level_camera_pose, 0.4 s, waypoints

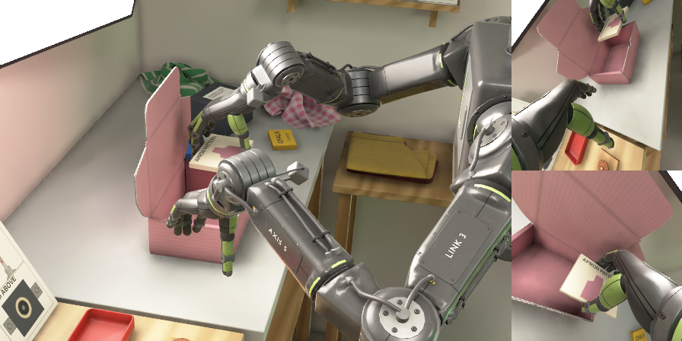R -45 732 1389, -3 100 2, -96 -3 29, 84, tips 15 -3 124, 21 95 125, 4 96 125, -12 96 121, -28 90 109. L -50 734 1072, -8 100 3, 50 7 -86, 96, tips 15 12 123, 21 -106 124, 4 -106 125, -13 -107 122, -28 -104 102. Base. Camera 856, 1 48 87, 100 -3 0
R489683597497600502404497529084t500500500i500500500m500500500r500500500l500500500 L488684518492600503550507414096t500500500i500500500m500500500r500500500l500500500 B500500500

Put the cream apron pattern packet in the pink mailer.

R484689578497600501402496521069t499524501i499487501m500494500r501496500l500501499 Lt501500501
